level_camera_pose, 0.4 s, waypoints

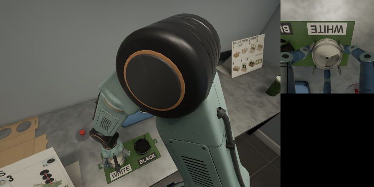R -119 638 211, 1 100 0, -100 1 10, 80, tips 0 -48 146, 42 24 146, -42 24 147. Base. Camera 685, 0 71 70, 100 0 0
R470660303501600500400501510080t500500500i500500500m500500500 B500500500

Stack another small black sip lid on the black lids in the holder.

R471646305501600500400501510081i500501500
